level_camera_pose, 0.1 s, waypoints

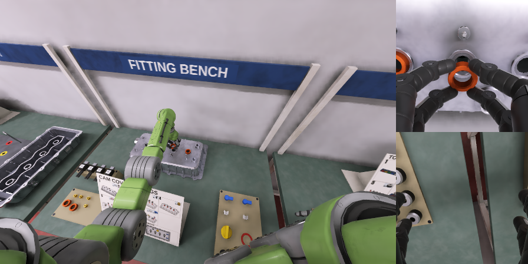R 484 646 67, 0 100 0, -93 0 36, 126, tips 18 -74 147, 18 74 147, -18 74 147, -18 -74 147. L -163 703 509, 0 100 0, -98 0 20, 13, tips 19 14 146, 18 -15 145, -18 -12 145, -18 14 146. Base. Head -4 48. Camera 813, 0 75 67, 100 0 0
R621661267500600500407500536126t500500500i500500500m500500500r500500500 L459676377500600500402500520013t500500500i500500500m500500500r500500500 B500500500 E500500

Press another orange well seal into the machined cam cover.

L459676377500600499402500519000t499494498i502506498m502503499r502497499
